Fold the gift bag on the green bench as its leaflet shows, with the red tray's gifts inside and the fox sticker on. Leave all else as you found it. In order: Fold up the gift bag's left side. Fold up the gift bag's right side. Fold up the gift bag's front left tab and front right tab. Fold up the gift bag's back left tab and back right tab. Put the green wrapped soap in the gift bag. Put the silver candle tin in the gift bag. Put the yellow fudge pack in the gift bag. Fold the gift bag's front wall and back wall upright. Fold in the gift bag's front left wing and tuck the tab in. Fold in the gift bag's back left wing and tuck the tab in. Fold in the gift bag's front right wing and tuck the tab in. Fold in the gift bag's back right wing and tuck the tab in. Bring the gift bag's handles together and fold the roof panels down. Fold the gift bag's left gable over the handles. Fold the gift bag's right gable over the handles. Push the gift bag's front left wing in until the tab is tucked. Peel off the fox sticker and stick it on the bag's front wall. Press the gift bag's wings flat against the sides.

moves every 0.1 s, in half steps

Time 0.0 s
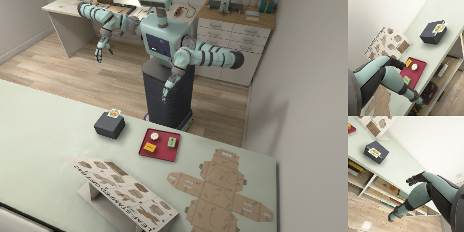C549 R404656498500600500445500417081t513490603i518589604m503590605e365620572 L498667432500600500555500583081t513510603i518411604m503410605e582637468

R501498503 L501496503
Lm500501500
Li498500500m500516499
Li497500500m500537488
Li496500500m501547468
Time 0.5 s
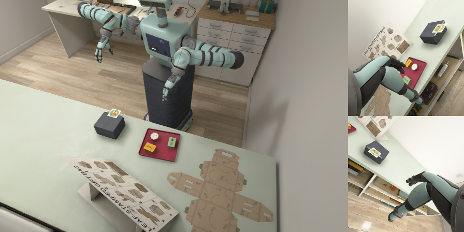C549 R404656498500600500445500417081t513490603i518589604m503590605e365620572 L498667432500600500555500583073t513510603i516411604m503437600e582637468

Li497500500m502536463
Lm501517472
L501498503i499500500m501504488
Lm500502494
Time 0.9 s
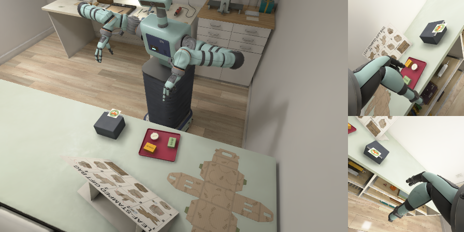C549 R404656498500600500445500417081t513490603i518589604m503590605e365620572 L498667432500600500555500583061t513510603i513411604m505463566e582637468

Lm500500496
Rm500499500
Ri498500500m500484499
Ri496500500m500463488
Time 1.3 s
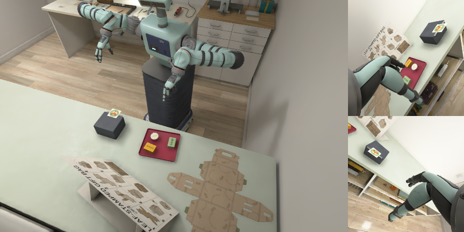C549 R404656498500600500445500417081t513490603i517589604m503580605e365620572 L498668432500600500555500583061t513511603i513411604m505463563e582637468

Ri496500500m501453468
Ri497500500m502464463
Rm501483472
hold
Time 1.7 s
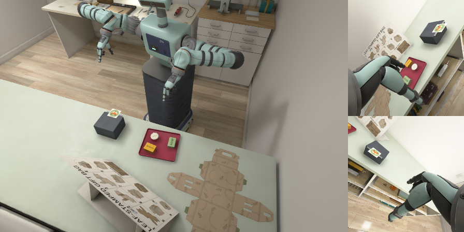C549 R404656498500600500445500417061t513490603i513589604m505537567e365620572 L498668432500600500555500583061t513511603i513411604m505463563e582637468

Rm500498494
Rm500500496 Li500501500
Rt500504501i500496501 Lt500494501i500506501
Lt500491500i500510498
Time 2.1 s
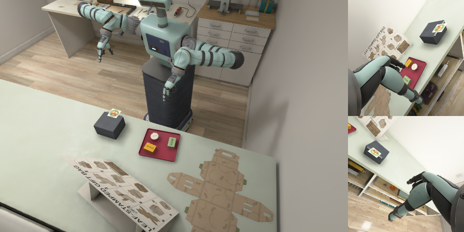C549 R404656498500600500445500417058t513491604i513586605m505536563e365620572 L498668432500600500555500583056t513508604i513415605m505463563e582637468

Rt500504501i500495501 Lt500488495i500514490
Rt500506499i500493497 Lt500487488i500513486
Rt500506497 Lt500489487i500510489
Rt500505496i500495494 Lt500489491i500510495
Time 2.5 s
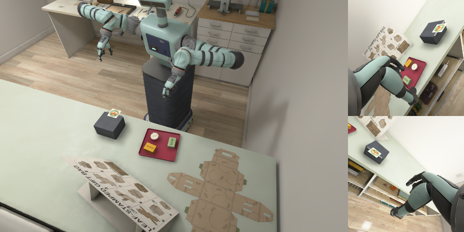C549 R404656498500600500445500417046t513499603i513578602m505537562e365620572 L498668432500600500555500583031t513492593i513432592m505463563e582637468

Rt500505494i500496494 Lt501489496i501509499
Rt500505494i500496494 Lt501490498i501505500
Rt499506493i499496494 Lt500496499i500504500
Rt499505493i499496494 Lt500499500i500502500
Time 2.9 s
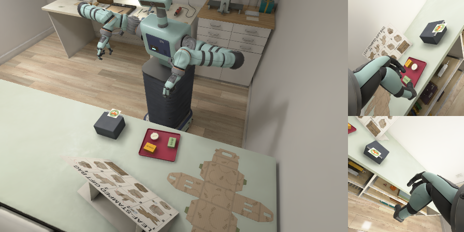C549 R404656498500600500445500417036t513505595i513572595m505537562e365620572 L498668432500600500555500583018t514482590i514440591m505463563e582637468

Rt500505494i500495495
Rt500504497i500495498 Lt500499500
Rt501505498i501495499 Lt500500499i500502500
Rt501504499i501495500 Lt500497499i501504499m500500498
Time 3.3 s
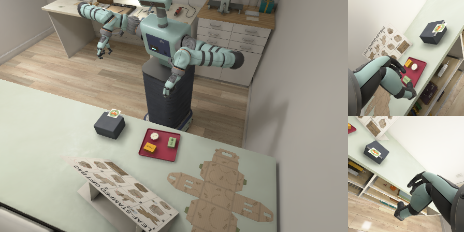C549 R404656498500600500445500417028t513511591i513566591m505537562e365620572 L498668432500600500555500583017t514482590i514441591m505463562e582637468

Rt501504499i501495500 Lt500499500i500499500m501500500
Rt500505500i500495500 Li500498500
Rt500504500i500495500 Lm500500501
Ri500495500
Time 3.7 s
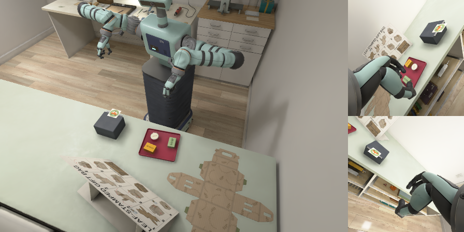C549 R404656498500600500445500417020t513516590i514560591m505537562e365620572 L498668432500600500555500583016t514481590i514440591m505463562e582637468

Rt500502500i500495500
Rt501502500i501495500
Rt501504500i501495500
Rt501504500i501495500
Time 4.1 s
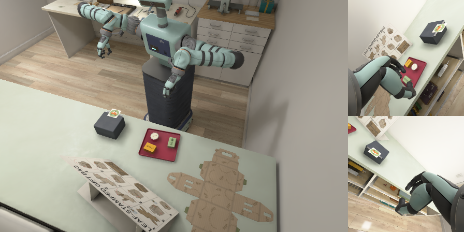C549 R404656498500600500445500417014t514519590i515554592m505536562e365620572 L498668432500600500555500583016t514481590i514440591m505463562e582637468

Rt500504500i500495500
Rt500504500i500495500
Rt500504500i500495500
Rt500504500i500495500
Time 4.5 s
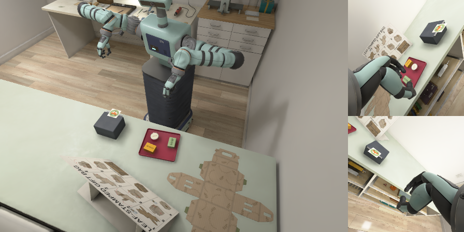C549 R404656498500600500445500417006t514524591i515549592m505536562e365620572 L498668432500600500555500583016t514481590i514440591m505463562e582637468

Rt500504500i500495500
Rt500504500i500495500
Rt501504500i501495500
Rt500504500
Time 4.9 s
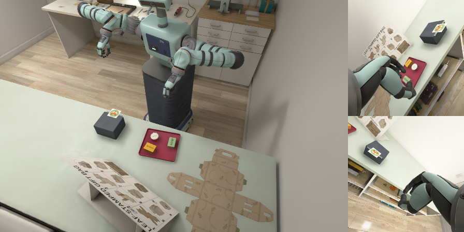C549 R404656498500600500445500417000t515528591i516544592m505536562e365620572 L498668432500600500555500583016t514481590i514440591m505463562e582637468

Rt500504500i500498499
Rt500504500i500499499
Rt500505500
Rt500505500
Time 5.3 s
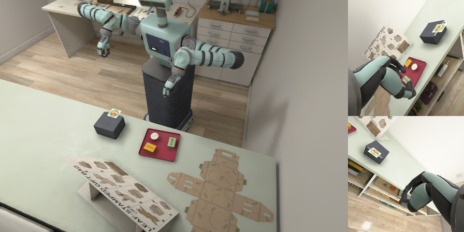C549 R404656498500600500445500417000t515533591i516543592m505536562e365620572 L498668432500600500555500583016t514481590i514440591m505463562e582637468

Rt500501499
Rt501502498i501497498m500500499
Rm500500498
Rm501500497
R498496504t500502499
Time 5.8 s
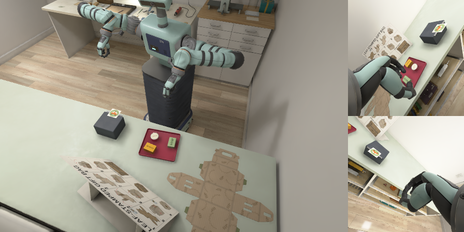C549 R404656498500600500445500417000t515533590i517542591m505537560e365620572 L498668432500600500555500583016t514481590i514440591m505463562e582637468

R500494504m500500498 L502494505
R500494504m500500498
R500496504
hold
hold
